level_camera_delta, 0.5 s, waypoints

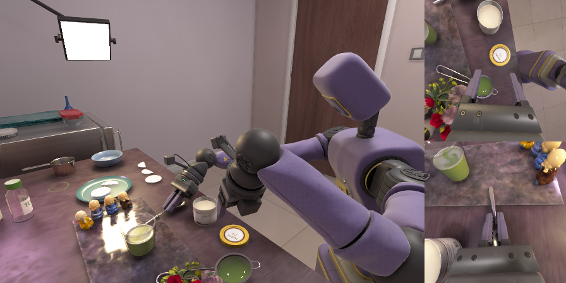R -128 377 549, -58 57 -58, -70 0 71, 7. L 41 271 390, -12 86 49, 94 -5 33, 49. Camera 395, -1 32 95, 100 2 0

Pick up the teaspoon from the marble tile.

R508475498499498500493 L498499499505502501500
